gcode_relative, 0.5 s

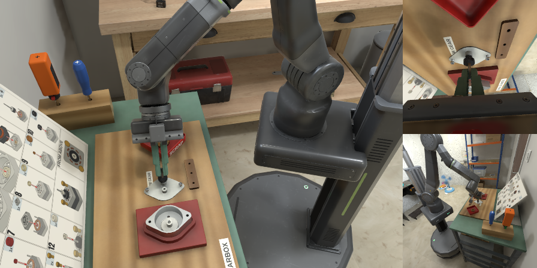R 373 324 923, -19 52 -83, -94 -35 -1, 5. Base. Camera 178 780 1564, 15 -67 -73, -98 -22 0

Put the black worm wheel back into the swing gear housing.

G91 G1 X-2.2 Y4.7 Z18.4 A0.0 B0.0 C0.0 S0.1
